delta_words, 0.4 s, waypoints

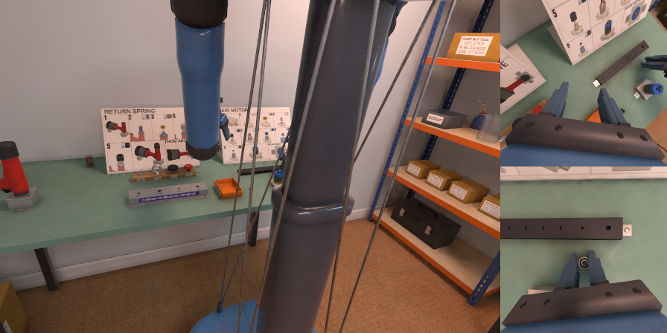R 209 575 1171, -25 88 40, 85 0 53, 21. L -100 403 1133, 22 87 45, 90 0 -44, 56. Base. Camera 603, 3 43 90, 100 -8 0

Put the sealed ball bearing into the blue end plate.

R left 5 up 70 near 66 ccw 6 close 20 L right 0 B500500500
